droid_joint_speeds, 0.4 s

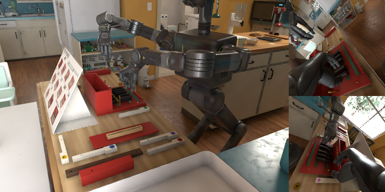R joints 143 80 -121 105 125 -74 -37, 397 -339 1073, 0 0 -100, 47 88 1, 22, tips 15 29 124, 23 66 126, 6 65 126, -10 40 66, -21 39 60. L joints 103 14 -97 101 98 -45 -11, 389 -125 964, 10 -3 -99, 7 100 -2, 32, tips 15 -23 125, 24 -71 126, 7 -71 126, -10 -40 66, -21 -39 59. Torso joints 262. Base. Camera 940 802 1416, -52 -75 -42, -82 57 1

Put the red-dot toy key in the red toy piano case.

[-0.01, 0.01, -0.01, 0.00, 0.00, 0.00, -0.01, 0.77, 0.000, 0.000, 0.000, 0.000, 0.000, 0.000, 0.000, 0.000, 0.000, 0.000, 0.000, 0.000, 0.000, 0.000, 0.000, -0.05, 0.68, -0.08, 0.45, -0.04, 0.04, -0.34, 0.65, 0.000, 0.000, 0.000, 0.000, 0.000, 0.000, 0.000, 0.000, 0.000, 0.000, 0.000, 0.000, 0.000, 0.000, 0.000, 0.003, 0.000, 0.000, 0.000]
